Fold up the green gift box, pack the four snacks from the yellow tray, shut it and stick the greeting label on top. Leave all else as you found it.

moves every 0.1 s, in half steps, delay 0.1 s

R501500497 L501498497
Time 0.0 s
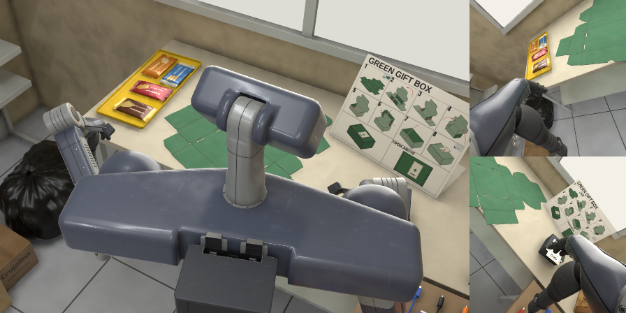C544 R581751458500600500518500598096t515488623i521606624m504606625r487607622l472604602e585761386 L409762521500600500482500402096t515512623i521394624m504394625r487393622l472396602e431755441

Rm500498500
Ri498500500m500481499r500489501l500498501
Ri496500500m500456485r500458494l502476507
Ri495500500m502445462r502437467l506446496
Rm502459456r503450448l507439468
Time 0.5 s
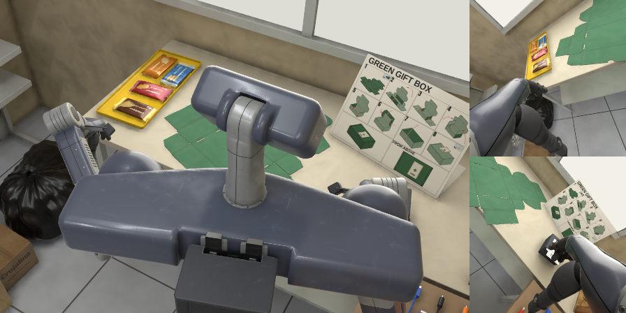C544 R581752458500600500518500598080t515488623i517606624m504561609r488562613l474576609e585761386 L409762521500600500482500402096t515512623i521394624m504394625r487393622l472396602e431755441

Ri498500500m502483469r502477457l505462455
Rl501489465
Rm500499494l500500486
Rm500500496r500500498l501500497
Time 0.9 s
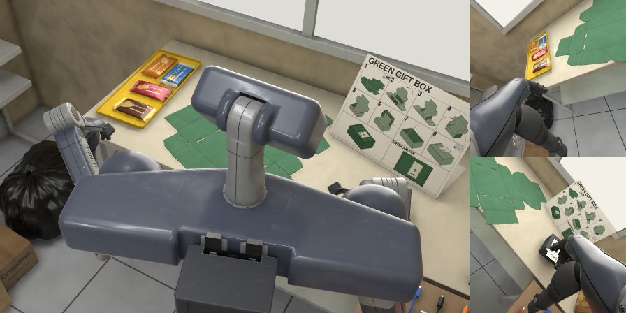C544 R581752458500600500518500598071t515488623i515605624m506544577r490539570l478538563e585761386 L409762521500600500482500402096t515512623i521394624m504394625r487393622l472396602e431755441

Rr500500498l501500498 Lm500502500
Rr500500498 Li498500500m500519499r500511501l500502501
Rr500500498 Li496500500m500544485r500542494l502524507
Rl500500499 Li495500500m502555462r502563467l506554496
